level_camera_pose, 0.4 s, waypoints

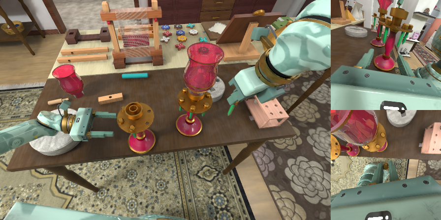R 185 316 272, -12 95 28, 93 0 38, 16. L -191 488 299, 99 11 5, 5 0 -100, 66. Base. Camera 599, 0 80 60, 100 0 0
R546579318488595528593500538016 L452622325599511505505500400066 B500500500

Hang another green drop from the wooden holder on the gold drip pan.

R509576312481595525577499564000
